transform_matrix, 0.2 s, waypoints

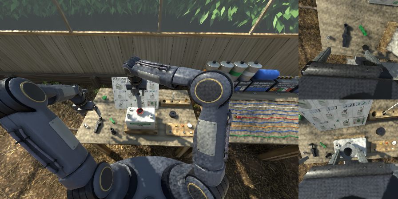R 495 70 346, 21 -1 -98, -4 -100 0, 50. L 439 417 195, 0 0 -100, 0 -100 0, 110. Base. Head 0 49. Camera 51 2 798, 66 0 -75, 0 -100 0
right matrix: 0.977 -0.036 0.209 0.495 -0.036 -0.999 -0.006 0.070 0.209 -0.002 -0.978 0.346; gripper: 0.050
left matrix: 1.000 0.000 -0.002 0.439 0.000 -1.000 -0.002 0.417 -0.002 0.002 -1.000 0.195; gripper: 0.110
base: 0.000 0.000 0.000
head: 0.000 0.851

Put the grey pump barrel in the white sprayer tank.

right matrix: 0.977 -0.037 0.208 0.481 -0.034 -0.999 -0.015 0.070 0.209 0.008 -0.978 0.342; gripper: 0.045
left matrix: 1.000 0.000 -0.001 0.439 0.000 -1.000 -0.003 0.417 -0.001 0.003 -1.000 0.195
